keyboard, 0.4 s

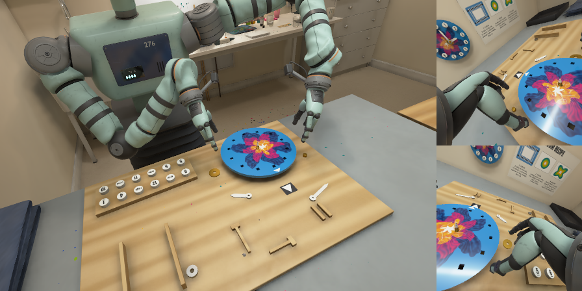R -50 389 524, 35 94 1, 1 0 -100, 48, tips 13 -2 104, 13 81 105, 5 37 62. L 186 387 528, -33 94 0, -2 0 100, 48, tips 13 2 103, 12 -80 105, 5 -37 62. Base. Camera 480, -7 62 78, 99 10 0

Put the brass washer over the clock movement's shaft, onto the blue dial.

R> a3 s2 x1 L> a3 r1 s2 x1 B -7 37 0.0
